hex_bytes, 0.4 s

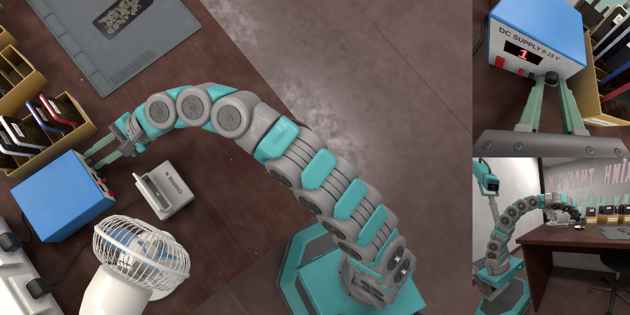R -303 903 188, -78 53 -32, -58 -44 69, 22. Camera 1694, 1 98 21, 100 -1 0

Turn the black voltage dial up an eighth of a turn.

80A7FA8098B4804B4DCD2
